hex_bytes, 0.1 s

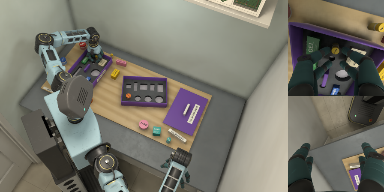R 192 1336 377, 0 100 0, -70 0 72, 112, tips 19 -66 131, 19 66 131, -19 66 131, -19 -66 131. L -267 1494 1175, -2 100 -2, 97 2 -23, 23, tips 18 19 131, 19 -20 131, -19 -17 130, -19 17 130. Base. Camera 1555, 3 86 51, 100 -3 0

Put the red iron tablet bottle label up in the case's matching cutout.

8008008008008008000008008008008008008008008008008008008008327BB77A800800800CB3800800800800800800800800800800800800800800800
